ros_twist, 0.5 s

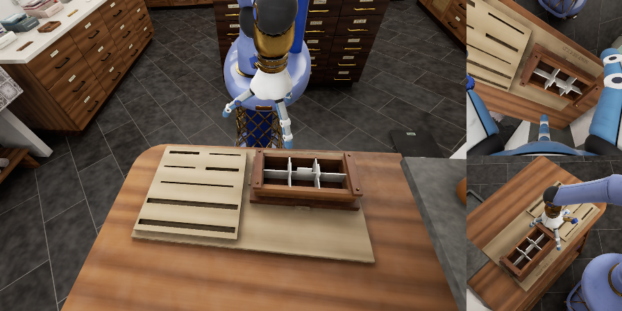R 441 58 204, 0 0 -100, 2 100 0, 142, tips 0 -110 127, 83 48 139, -83 48 139. Base. Camera 884 56 610, -62 -14 -77, -13 99 -8

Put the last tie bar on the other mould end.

finished: true
